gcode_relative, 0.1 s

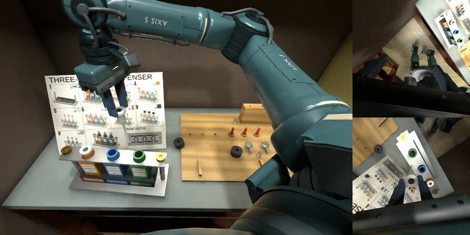R 444 -117 293, 0 -1 -100, -52 86 -1, 30. L 331 253 542, 0 0 -100, 0 -100 0, 110. Base. Head -35 41. Camera 98 -48 542, 61 -43 -66, -58 -82 0

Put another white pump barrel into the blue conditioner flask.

T1 G91 G1 X2.2 Y13.7 Z-2.5 A0.0 B0.0 C0.0 S24.8
